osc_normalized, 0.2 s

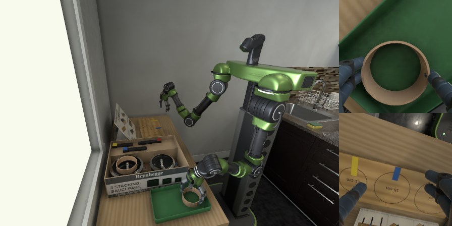R 419 -558 213, 0 0 -100, -38 93 0, 90, tips 0 -54 145, 12 53 147, -12 53 147. L 447 253 35, 10 10 -99, 71 -71 0, 91, tips 0 55 146, 12 -53 147, -12 -54 147. Base. Camera 730 784 768, -24 -88 -40, -97 25 3

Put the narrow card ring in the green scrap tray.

[0.000, 0.000, 0.000, 0.000, 0.000, 0.000, -0.43, 0.000, 0.000, 0.000, 0.000, 0.000, 0.000, 0.000, 0.000, 0.000, 0.000, 0.000, 0.000, 0.000, 0.000, 0.000, -0.48, 0.000, 0.083, -0.006, 0.000, -0.092, -0.003, 0.000, -0.038, -0.002, 0.000, 0.000, 0.000]
